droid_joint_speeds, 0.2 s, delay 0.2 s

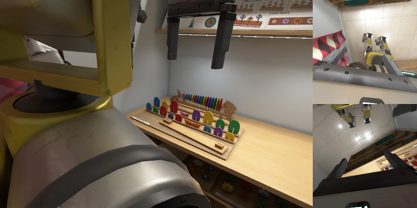R joints 145 6 -93 85 -36 98 -99, 276 46 483, 0 0 -100, 0 100 0, 110. L joints 17 133 36 130 157 -94 52, 186 212 432, 0 0 -100, 0 -100 0, 110. Torso joints 440. Base. Camera 27 -190 520, 53 75 -38, 82 -57 3

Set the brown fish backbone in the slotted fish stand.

[0.00, -0.01, 0.00, -0.01, 0.00, 0.00, 0.00, 0.00, 0.01, -0.01, -0.01, 0.00, 0.00, -0.01, 0.00, 0.00, 0.000, 0.000, 0.000, 0.14]
